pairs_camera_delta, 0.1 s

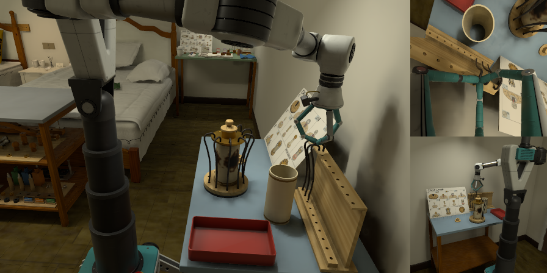R 331 43 873, -1 89 45, 7 -45 89, 0, tips 0 -6 163, 4 6 165, -4 5 166. Base. Camera 601, 2 -91 -42

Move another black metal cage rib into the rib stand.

position x=+0 y=+7 z=+3 grip=+21 thumb thumb_x=+0 thumb_y=+18 thumb_z=-12 index index_x=-21 index_y=-15 index_z=-18 middle middle_x=+22 middle_y=-15 middle_z=-18 | base forward=+0 left=+0 turn_left=+0.0
